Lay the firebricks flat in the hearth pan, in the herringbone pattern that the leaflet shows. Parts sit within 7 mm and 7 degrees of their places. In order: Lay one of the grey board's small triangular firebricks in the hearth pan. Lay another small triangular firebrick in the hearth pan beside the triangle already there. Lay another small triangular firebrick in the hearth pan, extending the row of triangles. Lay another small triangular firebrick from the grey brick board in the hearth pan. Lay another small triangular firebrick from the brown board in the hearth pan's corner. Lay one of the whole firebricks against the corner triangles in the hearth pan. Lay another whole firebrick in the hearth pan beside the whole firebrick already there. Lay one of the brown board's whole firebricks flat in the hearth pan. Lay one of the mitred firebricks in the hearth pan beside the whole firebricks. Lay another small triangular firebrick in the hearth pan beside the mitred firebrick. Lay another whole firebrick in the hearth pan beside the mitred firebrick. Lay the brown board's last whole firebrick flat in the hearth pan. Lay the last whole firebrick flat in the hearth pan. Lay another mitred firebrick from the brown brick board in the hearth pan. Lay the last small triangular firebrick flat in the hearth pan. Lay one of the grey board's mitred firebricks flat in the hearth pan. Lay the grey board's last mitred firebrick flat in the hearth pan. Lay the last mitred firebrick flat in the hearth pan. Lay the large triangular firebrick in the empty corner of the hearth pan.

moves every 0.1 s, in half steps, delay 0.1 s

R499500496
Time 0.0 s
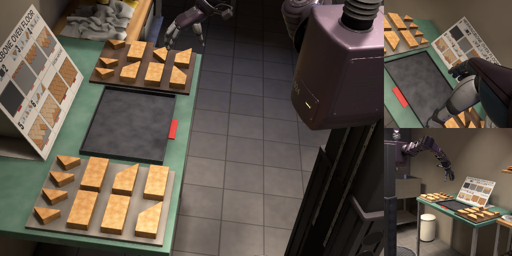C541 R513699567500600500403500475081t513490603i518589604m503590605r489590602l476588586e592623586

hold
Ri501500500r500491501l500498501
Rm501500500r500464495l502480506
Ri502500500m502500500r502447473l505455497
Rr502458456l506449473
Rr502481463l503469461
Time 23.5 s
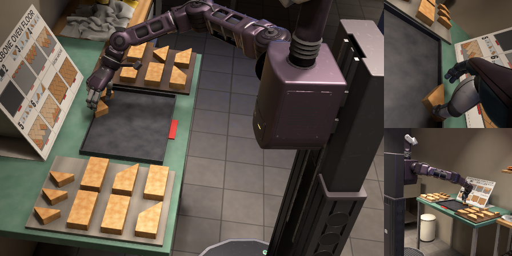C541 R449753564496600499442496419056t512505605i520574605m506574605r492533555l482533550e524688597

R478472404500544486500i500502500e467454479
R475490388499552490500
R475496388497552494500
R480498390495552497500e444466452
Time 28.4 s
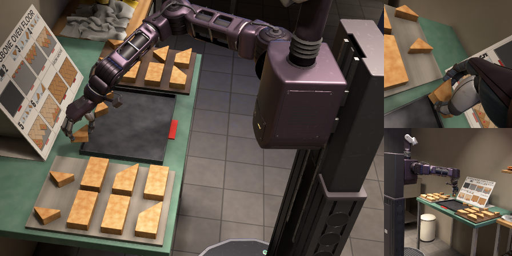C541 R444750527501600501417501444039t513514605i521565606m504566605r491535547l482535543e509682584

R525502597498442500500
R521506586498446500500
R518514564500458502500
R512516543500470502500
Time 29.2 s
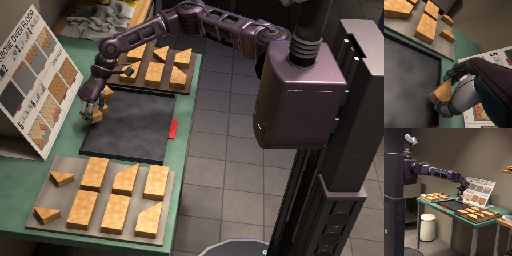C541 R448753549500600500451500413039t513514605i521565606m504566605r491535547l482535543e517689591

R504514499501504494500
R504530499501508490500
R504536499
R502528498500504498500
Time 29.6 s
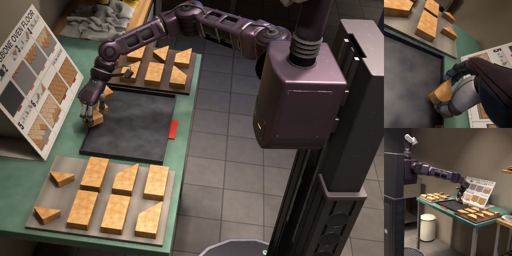C541 R449758549505600500448502415039t513514605i521565606m504566605r491535547l482535543e516691589

R502522498497502505500
R502518498493500507500
R502514500492500511500
R502508502490500514500t501511498r500501500
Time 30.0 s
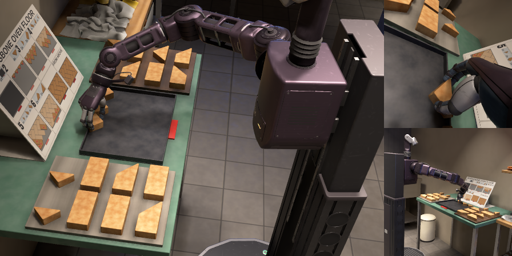C541 R449762549500600496448496415039t513514605i521565606m504566605r491535547l482535543e517694589

Rt501507499i499497499m501497499r500500501l500500501
Rt500499500i499502500m501502500r500499505l500499503
R502498498t500494500i499506500m501506500r500497505l500499504
Rt500493500i499506500m501506500r500499506
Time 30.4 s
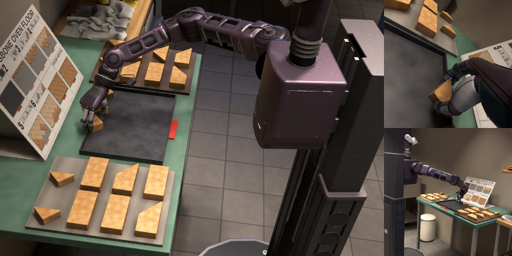C541 R449762549497600493447493415044t513512605i521568606m505568605r491534551l482534546e519695590

Ri499506500m501505500
Rm501504500r500501503l500500501
Rt500499500l500500501
Rl500500501
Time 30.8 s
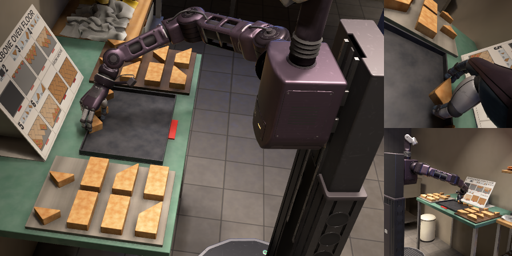C541 R449762549497600493448493415055t513506605i520574606m506574605r491534555l481534548e519695590

Rm500499500l500500501
Rm500498500
Ri499499499
Rl501500501
Ri500499500
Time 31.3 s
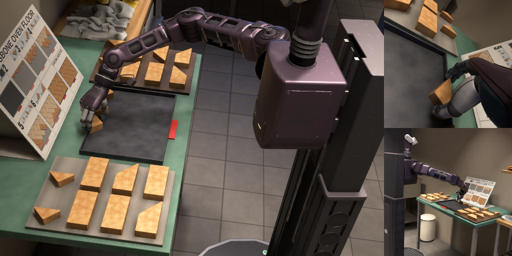C541 R449762549497600493448493415054t513506605i519573605m506573605r491534556l482534549e519695590

hold
Rl500499501
R502484498i500499500m499499500e503484506
R502468498
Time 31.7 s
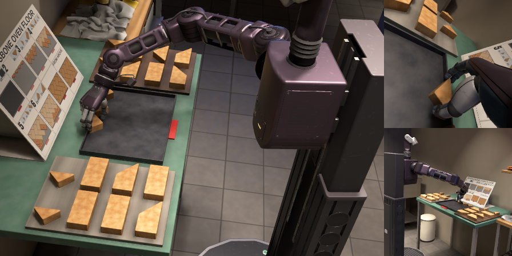C541 R449762549497600493448493415054t513506605i520573605m505572605r492534556l482533550e518694590

R495448491504506499500
R485438478505514495500t500498500i500503500m500503500
R463448455507530493500
R448468435507544491500t500498500
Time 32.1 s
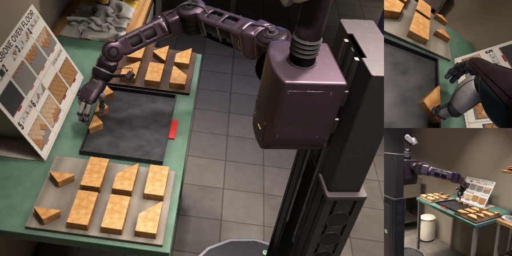C541 R446752546499600496440496420057t512505605i520574605m505574605r492534556l482533550e516688590

R437488416503556493500
R438496410499562496500e435462429
R444498409498566498500
R452498410498566498500
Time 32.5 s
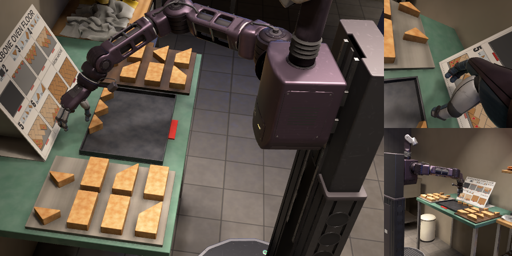C541 R434751530502600497415500448058t512504605i520575605m505575605r492534556l482533550e505681577

R462496411496566499500
R473498411496566501500
R481498412494566501500
R489498413494566501500
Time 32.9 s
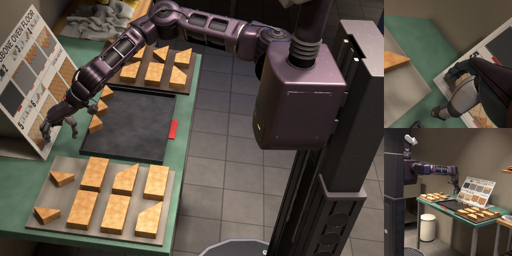C541 R429751514501600494401500487058t512504605i520575605m505575605r492534556l482533550e497680562

R499500413494568501500
R509500414496568503500e476510405
R518500418496562503500
R523498426496556503500
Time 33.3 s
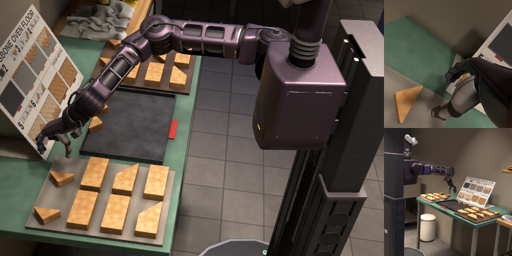C541 R429751498497600491404500529058t512504605i520575605m505575605r492534556l482533550e493682546

R522498444498544500500
R517498463498530500500
R511500480500516500500
hold
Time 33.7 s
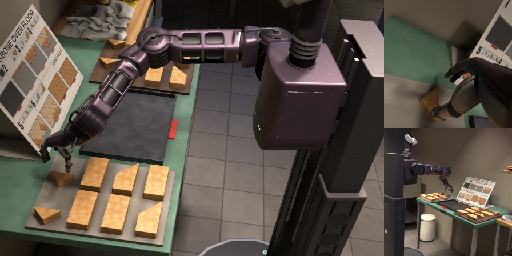C541 R432750490495599490413500549058t512504605i520575605m505575605r492534556l482533550e492684536

hold
hold
R500526498
R499550496
R501558496
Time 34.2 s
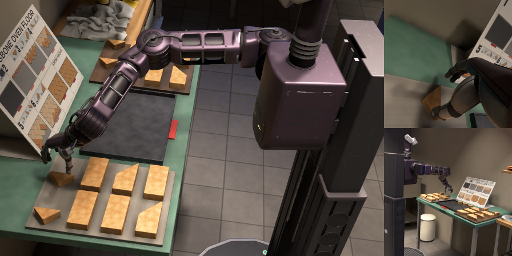C541 R432753490495599491413500550058t512504605i520575605m505575605r492534556l482533550e492687534

R501542496t500506500i500494500m500494500
R502522498t500512500i500488500m500488500
Rt500512500i500488500m500488500
Rt500507500
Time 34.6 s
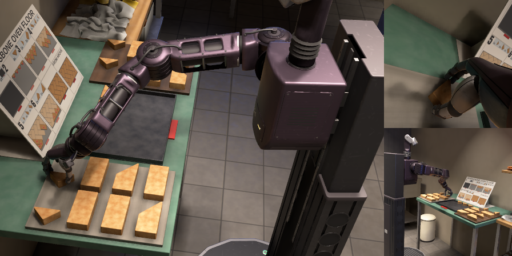C541 R432761489495599491413500550044t513511605i520567605m505567605r492534556l482533550e493691533

Rt500503500i500501500m501501500r500500499
Rt500508499i499499500m501499499r500500497l501500498
R502496500t501511498i499497499m500497498
R502484500m500496499l501500498e499482504
R502466500502498500500t501512498i499493499m500493499r500500498l501500498
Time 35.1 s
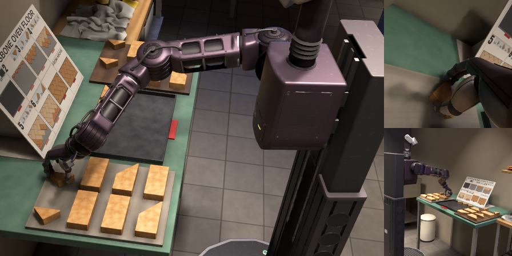C541 R432760489495599491413500550041t513513604i520566605m505567605r492534553l482533548e493690533

R502448500506498497500r500500498
R504440501509494495500r500500498l500500498
R505454509511486492500t500512499m501493499r500500498l500500498
R509474521513472494500
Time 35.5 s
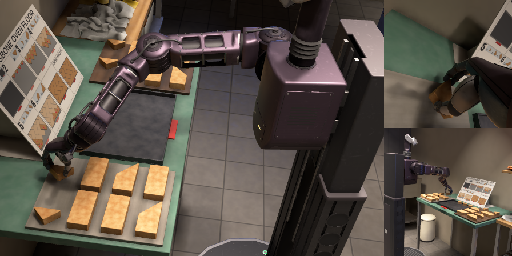C541 R432752490497600494412500547040t513513604i520565605m504566605r492534551l483533546e492683535

R515492534509458495500r500500498l500500498
R519496546506446497500e509476586
R522498553502440500500e515478599
R524500553500438500500t501512498r500501499l500501499e521482598
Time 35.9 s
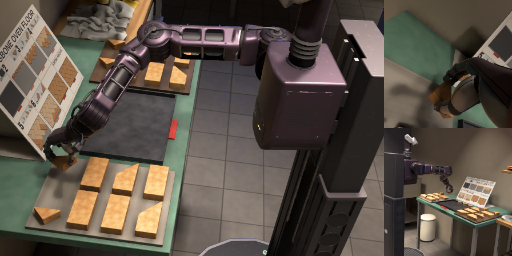C541 R435750497500600500402500521040t513513605i521565605m505566605r492534549l482533544e493680548

R524500553500436500500e526484595
R524498551500436500500e529484587
R522498553500438500500e530484578
R524500551500438498500r500501499l500501499
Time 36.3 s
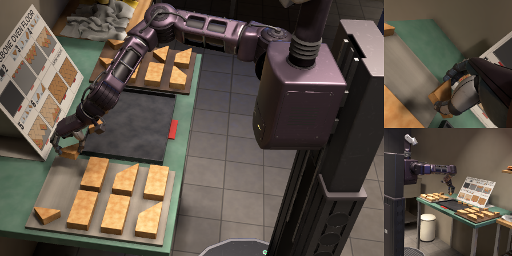C541 R439750507500600500402500480040t513514605i521565605m505566605r492535548l482534543e498677564

R524500553500438498500
R522498553500436500500
R520498554500438500500
R519498550500440500500e529518546
